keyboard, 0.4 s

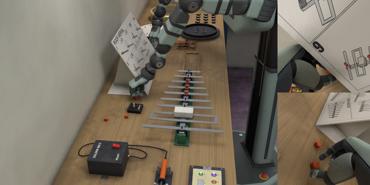R 62 815 1898, 0 100 0, -43 0 -90, 14, tips 12 21 104, 13 58 105, 6 37 62, -8 34 55. L -49 823 1357, -1 100 0, 100 1 9, 4, tips 13 -27 104, 13 -50 105, 5 -37 54, -8 -35 48. Base. Camera 1638, -2 51 86, 100 5 0

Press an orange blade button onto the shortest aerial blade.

R> f7 x1 L> x4 ring 0 -1 -1
